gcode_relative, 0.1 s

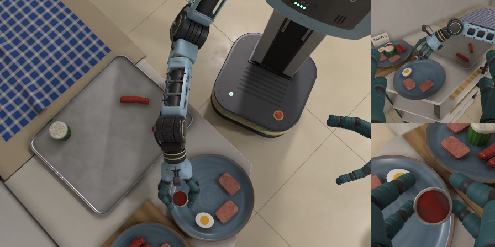R 692 -115 93, 69 43 -58, 53 -85 0, 36, tips 19 -26 131, 19 26 131, -19 27 131, -19 -28 131. L 445 154 338, 47 -85 -25, -88 -47 -5, 112, tips 19 66 131, 19 -66 131, -19 -66 131, -19 66 131. Base. Camera 697 -100 1104, -20 -9 -97, -43 90 0

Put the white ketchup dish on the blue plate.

T1 G91 G1 X1.8 Y5.2 Z-12.9 A0.0 B0.0 C0.0 S36.2
T2 G91 G1 X0.1 Y0.5 Z-0.1
